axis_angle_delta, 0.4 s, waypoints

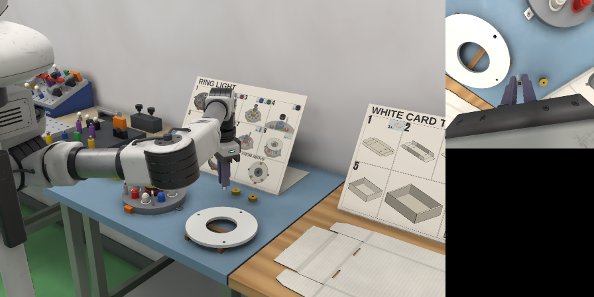R 692 -191 87, 1 -1 -100, 47 88 0, 13. Base. Camera -219 -927 668, 72 58 -38, 62 -78 -2

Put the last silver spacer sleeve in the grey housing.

position: -11.6 11.9 2.6; rotation: 0.01 0.03 1.00 13.3; gripper: 0.0
